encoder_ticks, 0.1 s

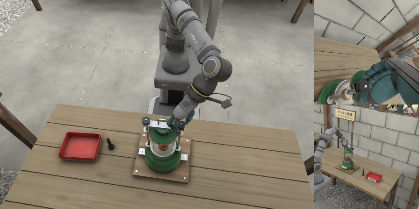R joints 11 25 39 78 -53 78 86, 551 57 288, 0 0 -100, 61 -79 0, 26, tips 12 19 105, 17 57 105, 3 58 105. Torso joints 475. Base. Camera 908 44 868, -59 -11 -80, -15 99 -2
2174,2332,2497,2931,1447,2941,3029,26,12,19,105,17,57,105,3,58,105,475,0,0,2048

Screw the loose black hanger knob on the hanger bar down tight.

2399,2226,2621,3084,1579,2650,2640,33,12,15,105,17,61,106,3,62,105,475,0,0,2048
